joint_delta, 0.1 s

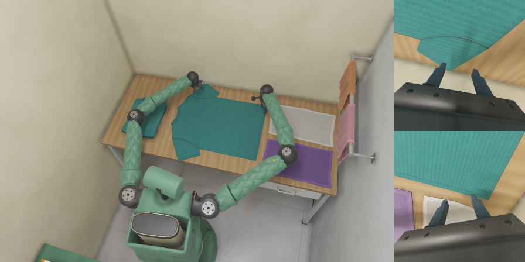R joints 120 55 -121 79 -72 88 -92, 865 -541 938, -1 0 -100, 93 36 0, 53. L joints 100 14 -93 62 85 -78 44, 1043 -25 936, 35 -4 -93, 9 100 -1, 61. Torso joints 460. Base. Camera -448 -414 2698, 52 16 -84, 15 -98 -10

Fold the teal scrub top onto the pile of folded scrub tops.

R477467502447506490564495 L492477499467475529490496 B500500500
